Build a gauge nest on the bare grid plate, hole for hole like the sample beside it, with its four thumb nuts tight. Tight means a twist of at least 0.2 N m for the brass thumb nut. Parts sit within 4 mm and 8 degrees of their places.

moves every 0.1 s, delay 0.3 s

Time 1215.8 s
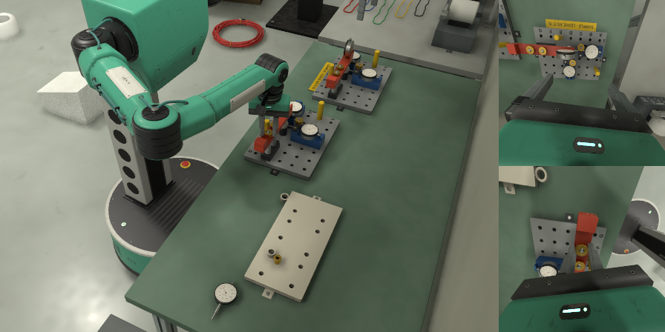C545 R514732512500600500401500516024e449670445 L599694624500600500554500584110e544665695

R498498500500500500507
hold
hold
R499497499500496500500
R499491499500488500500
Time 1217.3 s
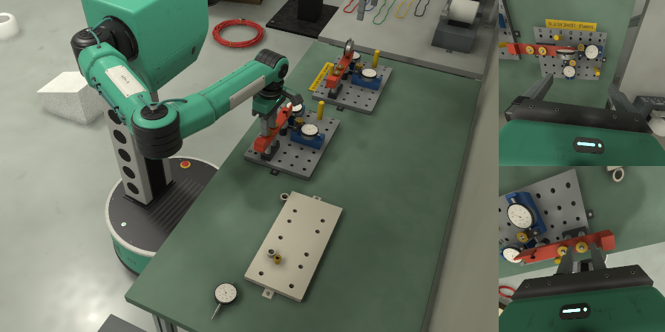C545 R514729512500600500458499409031e449669445 L599694624499600500554500584110e544665695

R499499500501446500500
R499500499501446500500e500501499
R499500499500447499500
R498499500500447499500
R498500500500447500500
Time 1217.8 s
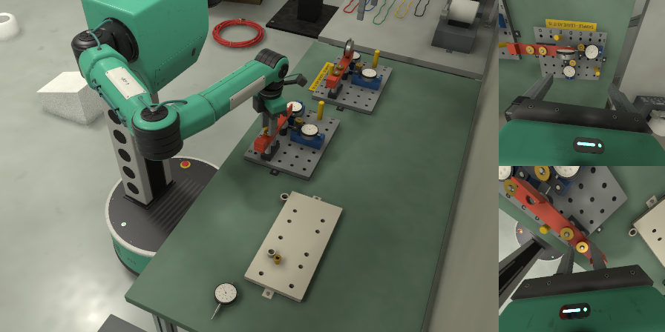C545 R514729512499600500556500417031e449670445 L599694624500600500554500584110e544666694

R499499500500447500500
R499499500500446500500
R499499500500446500500
R499499500500447500500
R498499500500447500500e500498500
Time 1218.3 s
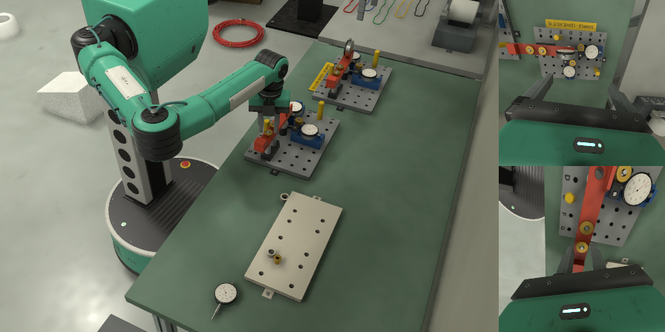C545 R513729512500600500600500504031e449671445 L599694624499600500554500584110e544664695

R498499499500447500500
R499499499500447500500
R499499500500447500500
R499499500500447500500
R499503500500454500500
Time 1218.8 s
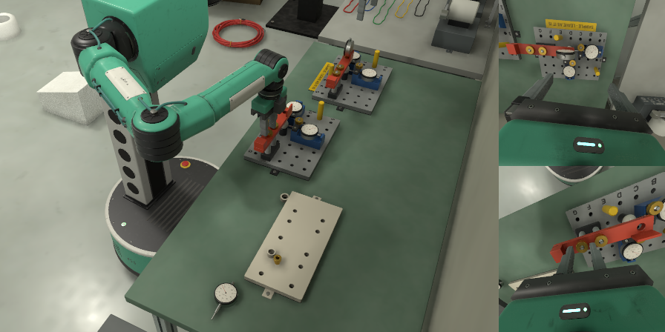C545 R513729512500600500549501587031e449671445 L599694624500600500554500584110e544665695

R498509500500468500500e501505500
R498510500500482500500e499503501 Le501500499
R499505499500493500500
hold
R499498500
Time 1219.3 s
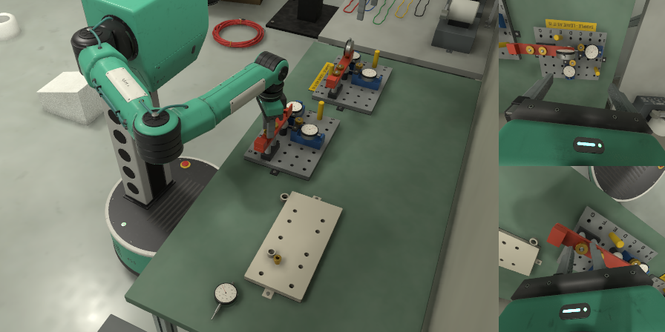C545 R514731512499600500472500596031e449673445 L599694624500600500554500584110e544664695

R498499500500500500482
hold
hold
hold
R499499500500512499500
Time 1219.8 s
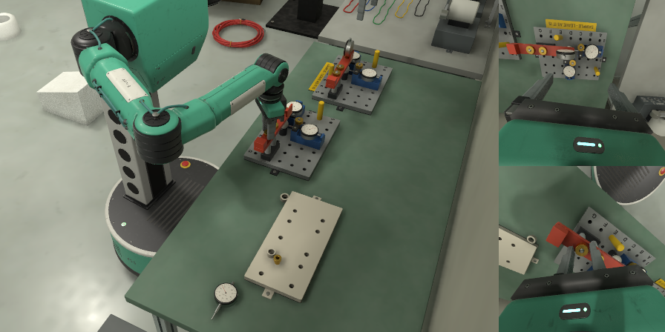C545 R514732512499600500468500595025e449673445 L599694624500600500554500584110e544665695

R499499500500534499500
R499499500500548500500
R499499500500552500500
R499499500500552500500
R499499500500552500500e500499499
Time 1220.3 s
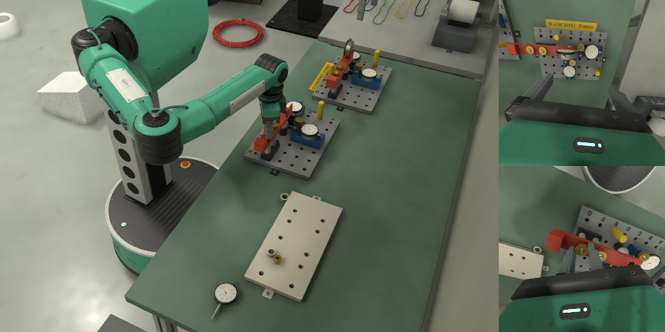C545 R514732512500600500502500600025e449673445 L599694624500600500554500584110e544665695

R499499500500552500500
R498499500500552500500
R498499500500552500500
R499499500500553500500e501499500
R499499500500552500500
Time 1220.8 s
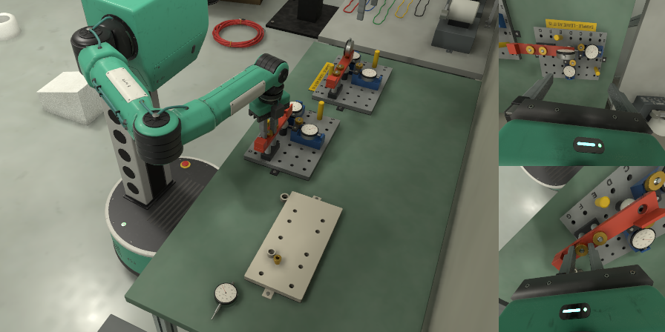C545 R514732512499600500585501553025e449673445 L599694624500600500554500584110e544664695

R499499500500552500500
R499499500500553500500
R499499500500553500500
R498499500500552500500e501498501 Le501500498
R498499500500552500500
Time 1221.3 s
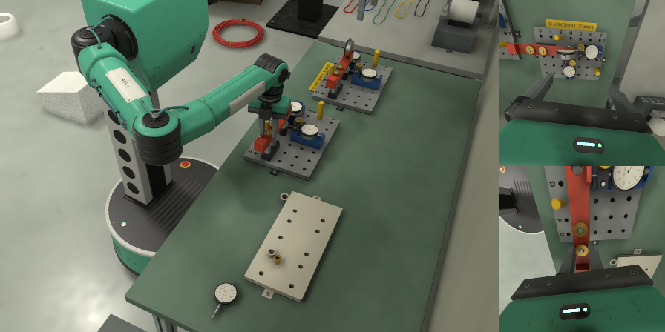C545 R514732512500600500590500457025e449674445 L599694624500600500554500584110e544664695

R499498500500552500500
R499498500500552500500
R499498500500553500500
R498498500500553500500
R498498500500552500500e500498500
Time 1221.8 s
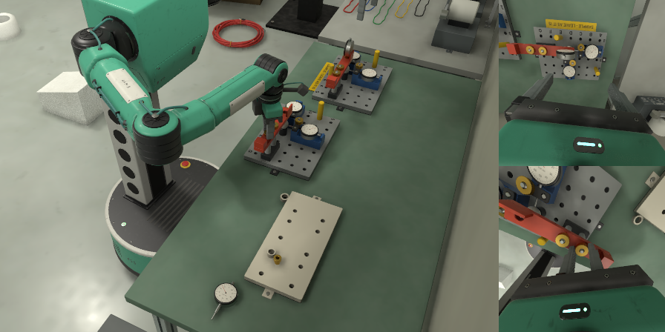C545 R514732512500600500513500401025e449673445 L599694624499600500554500584110e544664695

R499498500500552500500
R499498500500553500500
R499498500500552500500
R498498500500552500500
R498498500500553500500
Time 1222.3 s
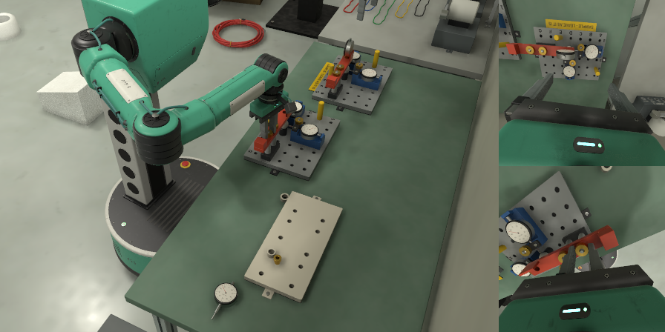C545 R514732512500600499424500435025e449673445 L599694624500600500554500584110e544664695

R499498499500541500500
R499498499501519500500e501498501
Le502502498
R498498500500500500500
hold
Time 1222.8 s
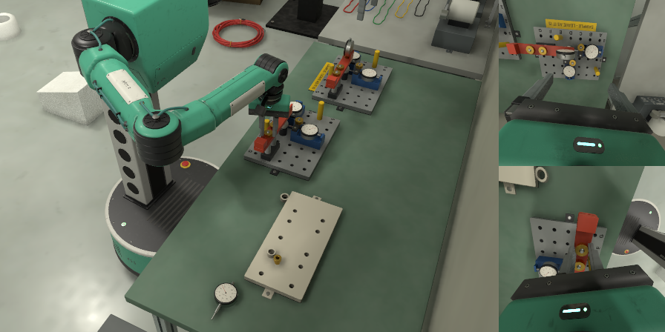C545 R514732512500600500401500516025e449674445 L599694624499600500554500584110e544664695

hold
R498498500500500500510
R498498500500500500507
hold
hold
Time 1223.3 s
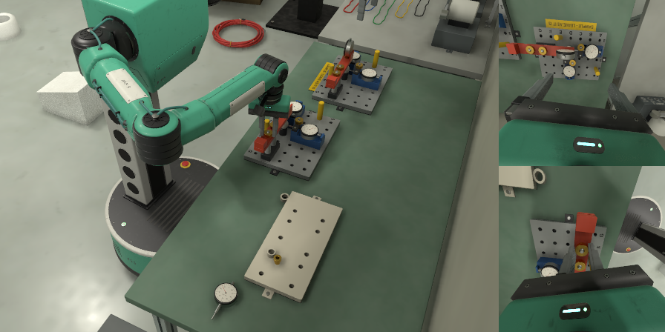C545 R514732512500600500401500517025e449674445 L599694624500600500554500584110e544665695

R499497499500496500500
R499491500500488500500
R499489500500475500500
R499494500500460500500
R499498499500451500500
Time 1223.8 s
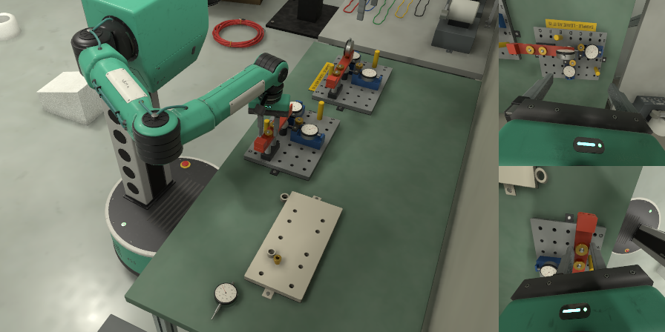C545 R513731512500600500401500512032e449673445 L599694624500600500554500584110e544665695

R498500499500448499500e500500500
R498500500500447499500
R498499500500447500500
R499500500500448500500
R499499500500448500500
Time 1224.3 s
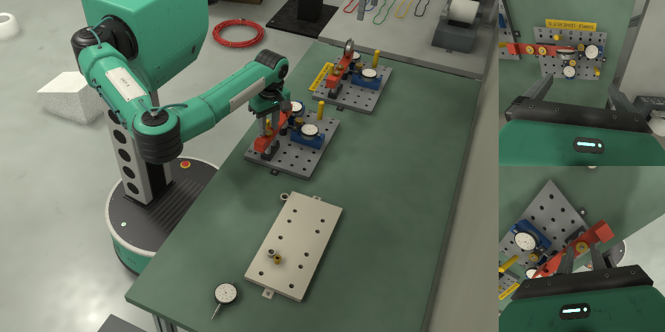C545 R514729512500600500424500435032e449672445 L599694624499600500554500584110e544664695

R498499500500448500500
R498499500500447500500
R499499499501447499500e500499500 Le501500498
R499499500501448500500
R499499499500448500500
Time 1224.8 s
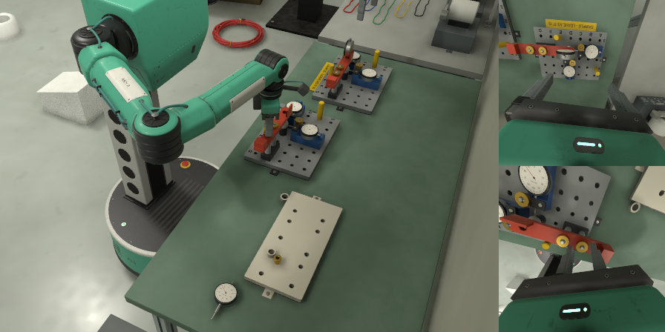C545 R513729512499600499514500401032e449673445 L599694624499600500554500584110e544664695

R499499500500448499500
R498500500500448499500
R498499500500447500500
R499502499500455500500
R499509500500469500500e502504501
